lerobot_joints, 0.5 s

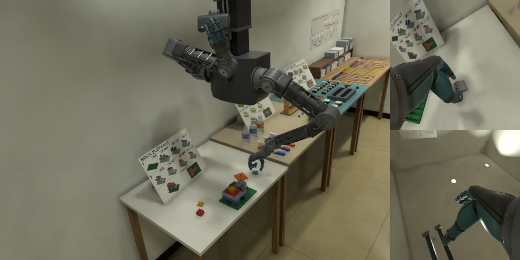R joints 126 -7 -97 93 -25 -96 -31, 396 160 1700, 11 -41 91, 63 73 25, 96, tips 15 -12 123, 21 106 124, 4 106 125, -13 107 122. L joints -20 63 -72 122 -31 -24 40, 46 146 797, -1 0 -100, -42 91 0, 29, tips 15 -17 124, 15 -77 125, 6 -44 75, -10 -40 66. Torso joints 500. Base. Camera 1350 999 1862, -62 -64 -44, -68 73 -11
{"right_j1.pos": 126.4, "right_j2.pos": -7.2, "right_j3.pos": -97.3, "right_j4.pos": 93.5, "right_j5.pos": -25.1, "right_j6.pos": -96.3, "right_j7.pos": -31.3, "right_grip.pos": 100, "right_thumb_x.pos": 15.0, "right_thumb_y.pos": -12.0, "right_thumb_z.pos": 123.1, "right_index_x.pos": 21.1, "right_index_y.pos": 105.6, "right_index_z.pos": 124.2, "right_middle_x.pos": 4.0, "right_middle_y.pos": 106.3, "right_middle_z.pos": 125.3, "right_ring_x.pos": -12.5, "right_ring_y.pos": 106.7, "right_ring_z.pos": 121.6, "left_j1.pos": -19.6, "left_j2.pos": 63.2, "left_j3.pos": -72.0, "left_j4.pos": 122.1, "left_j5.pos": -31.2, "left_j6.pos": -24.4, "left_j7.pos": 40.4, "left_grip.pos": 30, "left_thumb_x.pos": 14.9, "left_thumb_y.pos": -16.7, "left_thumb_z.pos": 124.1, "left_index_x.pos": 14.7, "left_index_y.pos": -76.7, "left_index_z.pos": 125.4, "left_middle_x.pos": 6.4, "left_middle_y.pos": -43.6, "left_middle_z.pos": 74.5, "left_ring_x.pos": -9.9, "left_ring_y.pos": -40.4, "left_ring_z.pos": 66.3, "t1.pos": 500.4, "forward.pos": 0.0, "left.pos": 0.0, "turn_left.pos": 0.0}

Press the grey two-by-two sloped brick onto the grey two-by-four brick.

{"right_j1.pos": 126.4, "right_j2.pos": -7.2, "right_j3.pos": -97.3, "right_j4.pos": 93.5, "right_j5.pos": -25.1, "right_j6.pos": -96.3, "right_j7.pos": -31.3, "right_grip.pos": 100, "right_thumb_x.pos": 14.9, "right_thumb_y.pos": -12.0, "right_thumb_z.pos": 123.1, "right_index_x.pos": 21.1, "right_index_y.pos": 105.6, "right_index_z.pos": 124.3, "right_middle_x.pos": 3.9, "right_middle_y.pos": 106.3, "right_middle_z.pos": 125.3, "right_ring_x.pos": -12.6, "right_ring_y.pos": 106.7, "right_ring_z.pos": 121.6, "left_j1.pos": -19.4, "left_j2.pos": 60.9, "left_j3.pos": -71.5, "left_j4.pos": 118.2, "left_j5.pos": -31.5, "left_j6.pos": -22.8, "left_j7.pos": 40.7, "left_grip.pos": 19, "left_thumb_x.pos": 15.0, "left_thumb_y.pos": -22.9, "left_thumb_z.pos": 124.1, "left_index_x.pos": 14.8, "left_index_y.pos": -66.7, "left_index_z.pos": 125.5, "left_middle_x.pos": 6.4, "left_middle_y.pos": -43.8, "left_middle_z.pos": 73.8, "left_ring_x.pos": -9.9, "left_ring_y.pos": -39.9, "left_ring_z.pos": 66.0, "t1.pos": 500.5, "forward.pos": -0.1, "left.pos": 0.0, "turn_left.pos": 0.0}
